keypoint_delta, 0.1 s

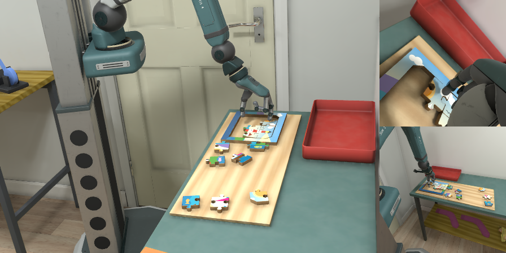R 153 650 1454, -10 100 -2, 94 9 -34, 51, tips 15 2 125, 15 91 125, 7 44 74. Camera 699, -4 42 91, 99 10 0

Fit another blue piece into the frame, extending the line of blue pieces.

R500513500504500498496499502t500499500i500499500m500500500
